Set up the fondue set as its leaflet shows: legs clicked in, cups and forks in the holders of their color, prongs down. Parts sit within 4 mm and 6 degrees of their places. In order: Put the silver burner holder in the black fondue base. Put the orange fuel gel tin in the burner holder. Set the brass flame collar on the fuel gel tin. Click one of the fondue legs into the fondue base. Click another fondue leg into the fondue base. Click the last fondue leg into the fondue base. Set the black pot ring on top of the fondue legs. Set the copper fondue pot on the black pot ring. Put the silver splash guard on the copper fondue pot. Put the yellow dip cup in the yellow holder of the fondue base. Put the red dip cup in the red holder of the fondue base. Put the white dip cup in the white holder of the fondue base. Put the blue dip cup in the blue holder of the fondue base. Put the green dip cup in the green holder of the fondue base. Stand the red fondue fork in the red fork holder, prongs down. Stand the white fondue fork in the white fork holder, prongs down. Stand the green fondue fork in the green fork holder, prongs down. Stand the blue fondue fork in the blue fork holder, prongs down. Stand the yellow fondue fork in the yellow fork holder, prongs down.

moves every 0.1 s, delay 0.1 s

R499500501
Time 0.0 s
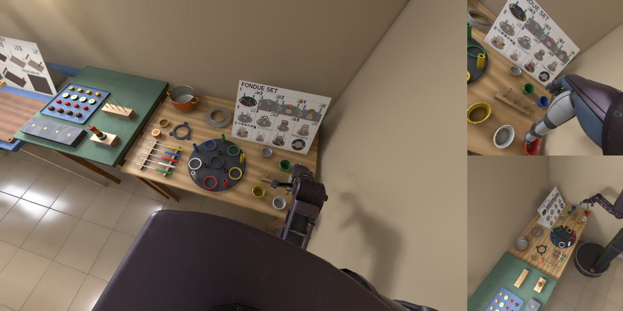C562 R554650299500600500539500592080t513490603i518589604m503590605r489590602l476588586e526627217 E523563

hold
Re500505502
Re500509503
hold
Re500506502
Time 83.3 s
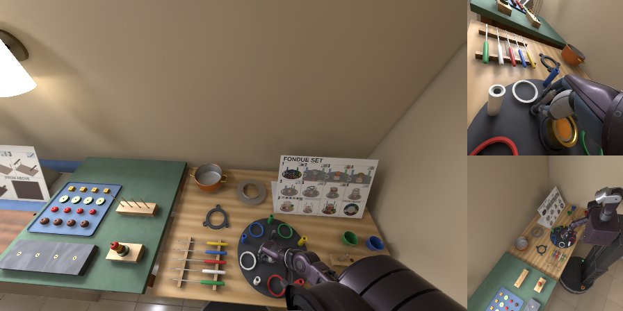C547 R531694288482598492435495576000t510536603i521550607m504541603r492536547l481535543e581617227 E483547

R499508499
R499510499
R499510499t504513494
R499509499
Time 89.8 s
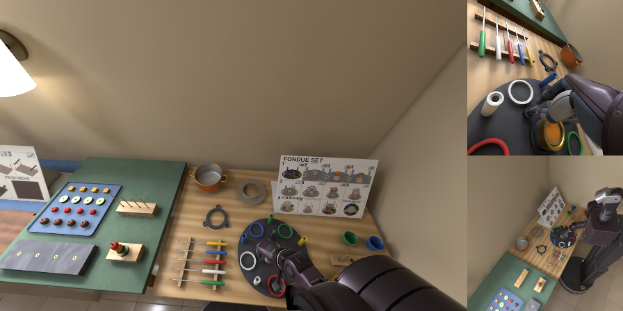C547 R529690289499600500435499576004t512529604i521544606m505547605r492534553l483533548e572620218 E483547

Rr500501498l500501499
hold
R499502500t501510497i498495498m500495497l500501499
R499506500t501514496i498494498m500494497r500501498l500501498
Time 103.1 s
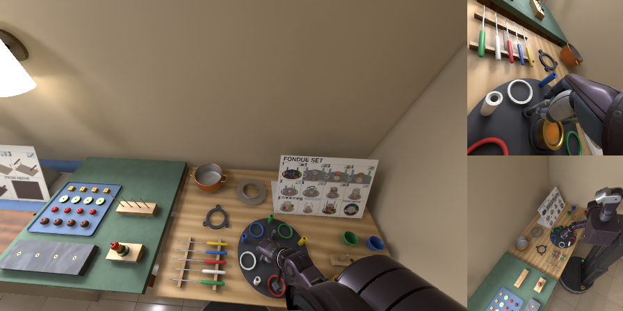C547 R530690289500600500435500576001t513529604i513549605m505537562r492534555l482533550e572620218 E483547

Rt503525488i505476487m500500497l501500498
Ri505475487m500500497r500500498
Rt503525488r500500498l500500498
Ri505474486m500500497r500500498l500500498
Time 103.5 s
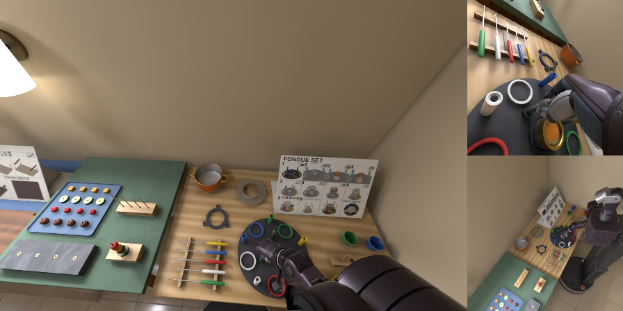C547 R530690289500600500435500576000t513531604i513548605m505537558r492534552l483533547e572620218 E483547

Rt503526487r500500498
Rm500500498r500500498l500500498
Rm500500498r500500498
hold
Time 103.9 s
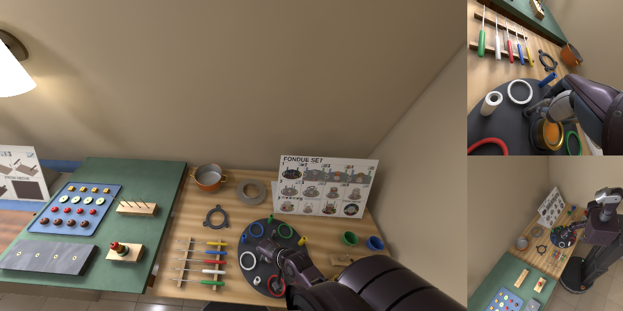C547 R530690289500600500435500576000t513531604i514548605m505537556r492534550l482533545e572620218 E483547

hold
R500500501m500501498r500501499l500501499
R501501502
R501503501
R501505499
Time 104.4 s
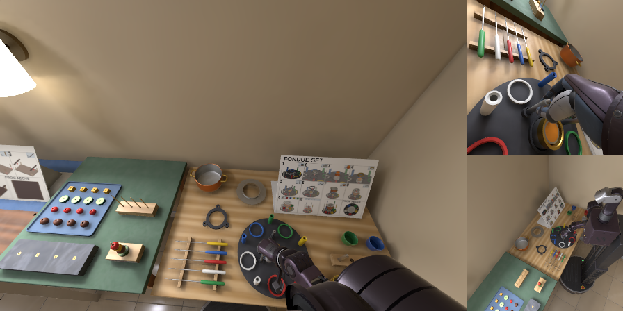C547 R530690290500600500435500576000t513531604i514548605m505538553r492535548l482534544e572620218 E483547

R500507498i505474486r499501499l500501499
R500508498499499500500
R500508498
hold
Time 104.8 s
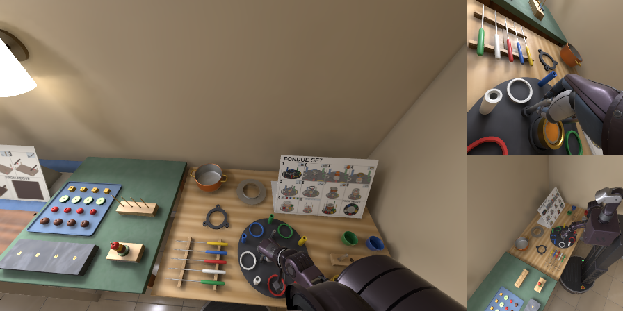C547 R530691290500600501435499576000t512531603i514549605m505538553r492535548l482535543e573620219 E483547

hold
R500508499
hold
R500509498
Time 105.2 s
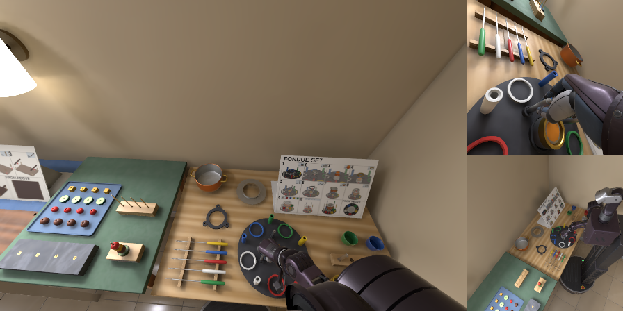C547 R531691290499600501434499575000t511532603i513548605m506538553r491536547l482535543e573620219 E483547

R499506496
Rt506515493i505477487
hold
R498500494
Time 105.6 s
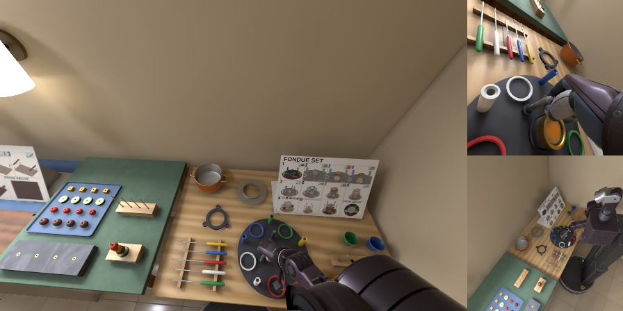C547 R531693290500600501434499576000t509542599i514545604m506538552r491536547l482535543e573620219 E483547

R498498495i505476487
R497496496
R496494496
R496493496t507515492i505475486
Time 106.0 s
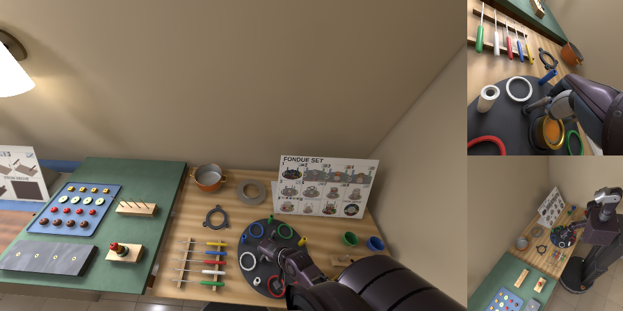C547 R531692290500600500434500575000t508542600i514545604m506538552r491536547l482535543e573620218 E483547

R496493496
R497495496t508516492
hold
hold
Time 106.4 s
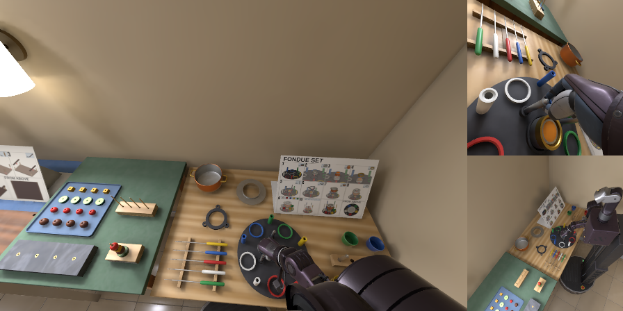C547 R530690290500600500434500575000t508543600i514544604m506538552r491536547l482535543e572620218 E483547

Rt508516491i505475486
hold
R497498497t507513493i504478488m500500501l500500501
R499500499t506498500i501493496m500498503r501499502l500500502
R499501500t505481504i499511500m500499505r500499506l501498505
Rt505476504i498518501m500499505r500499507l501498506
R499500500t505477503m500500504
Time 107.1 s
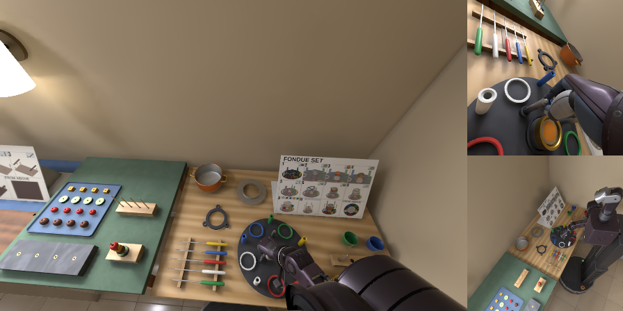C547 R530690291500600500434500575000t509538601i514545604m506537555r492535549l482535545e573620219 E483547

Rt503484501r500499503l500499503
R499499500t501494500m500500502r500500501
R498496498t499500500i500501500m500500502r500500501l500500501
R498492497
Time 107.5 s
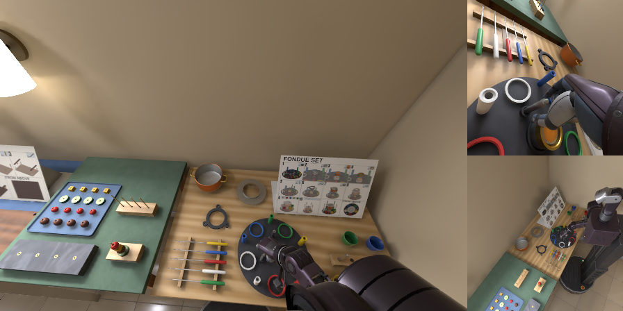C547 R531690291500600500434500575020t513516604i512561605m506537559r491534555l482533550e573620220 E483547

R497488496m500500502e497498491
R497483497
R497478498m500500502
R499477500
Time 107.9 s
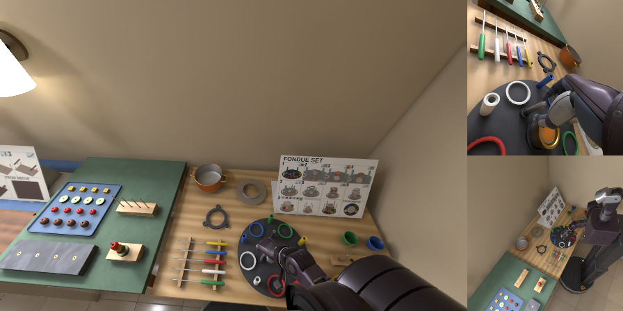C547 R530686289500600500434500575019t512517604i512562605m506536561r491534555l482533550e572620217 E483547

R500482500
R499488501
hold
hold
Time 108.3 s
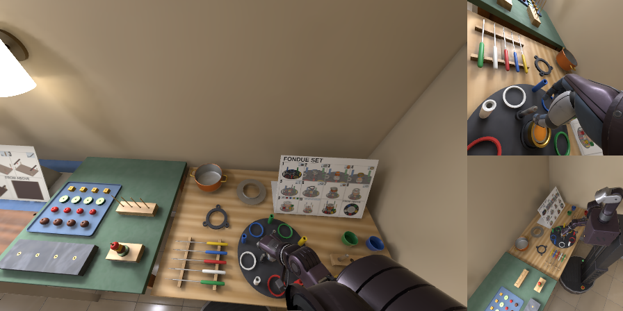C547 R530679289500600500434500575019t512517604i512562605m506536563r491534555l482533550e574618215 E483547

hold
Rt500499500i500501500
Rt500494501i501508501m499501509
Rt500484501i503517501m498510527
Rt500477500i506523500m497531540
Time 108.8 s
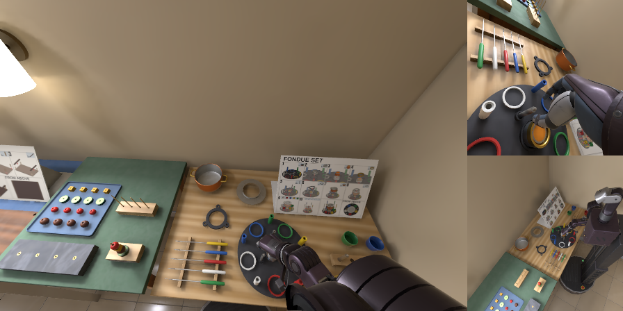C547 R530678289500600500434500575024t512514605i513566606m505536567r491534555l482533550e574618215 E483547

Rt500478498i506518498m500546533
Ri505512498
Rm502526502
Rm501513499
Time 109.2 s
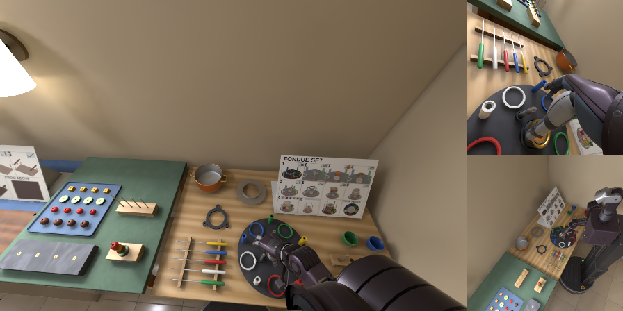C547 R530678289500600500434500575080t512491604i519588605m504580606r491534555l482533550e574618215 E483547

hold
hold
hold
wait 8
R504486500t500514501i500488501m500489500
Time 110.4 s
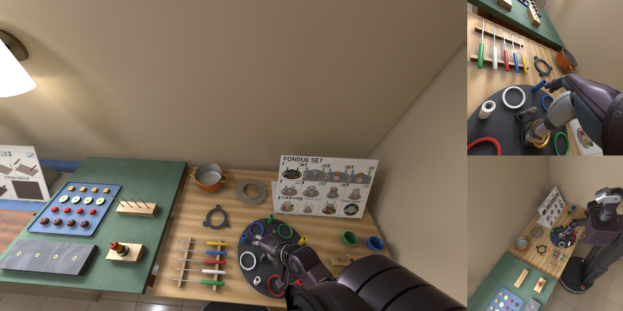C547 R530678289500600500434500575080t512489603i520589604m505589605r491534555l482533550e574618215 E483547

R512473500t500517501i500485501m500487500
R528469500i500487501m500487501
R542475500t500512500i500489500m501487500
R554484501t500514500i500488500m501488500e544462501
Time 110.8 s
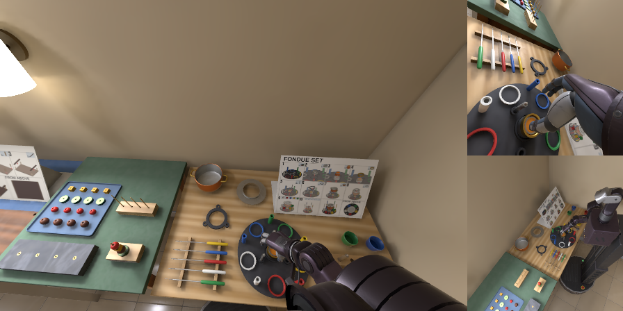C547 R537669289500600500434500575057t512506604i520575606m505576605r491534555l482533550e580614215 E483547

R557492500t500508500i500489500m500488500
R560497500t500505500m500490500
R559499500t500503500i500494500m500495500e535456510
R560501501m500496500e522468506
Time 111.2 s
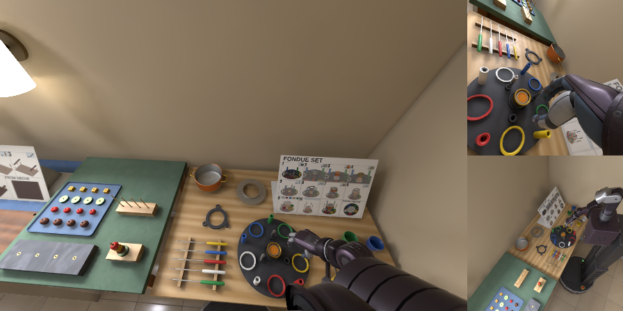C547 R559666289499600500434500575034t512515604i520563606m505562605r491534555l482533550e596598216 E483547

R560503501500500499500t500503500e506487497
R559504501t501506499i500496499m500496499l500500499e492507491
R558506499t500502500i500500499m500499500l501500500e486519493
R557508499i500501500e490518502
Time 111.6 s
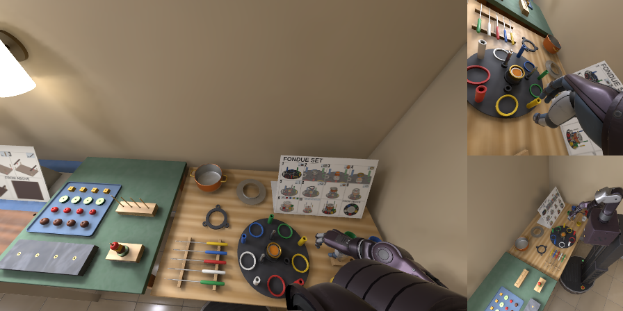C547 R583667289500600500434500575026t513520604i520558605m505559605r491534555l482533550e600591215 E483547

R555511500
R547515501t500499500m500501500
R537518501
R523518500
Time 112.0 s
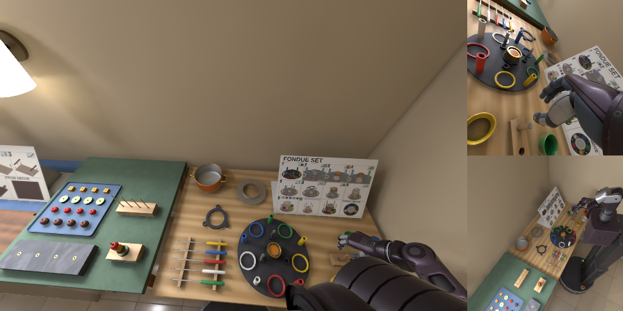C547 R603672288499600500434500575027t512519604i520560605m505559605r491534555l483533550e598597218 E483547

R511516500
R503510500
hold
hold
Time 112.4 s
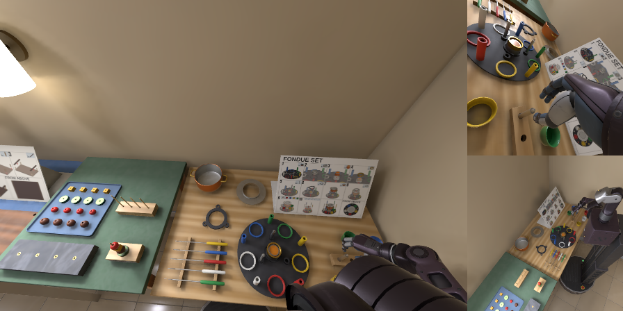C547 R608677288500600500434500575028t512519604i520560605m505560605r491534556l483533550e597601223 E483547

hold
R499513500
R499526500499499500500
R498532501
R498528501
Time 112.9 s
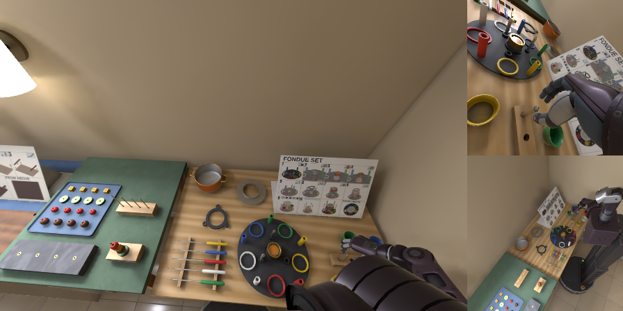C547 R609681288500600500434500575028t512519604i520560605m505560605r491534556l483533550e595604226 E483547

R499523501
R499518500
R499510500
hold
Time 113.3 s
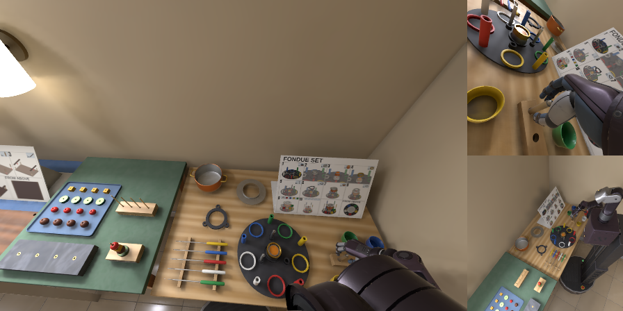C547 R609691288500600499433500575028t512519604i520560605m505560605r491534556l483533550e592609232 E483547

hold
hold
Rt500505500i500495500m500495500
hold
Ri500495500
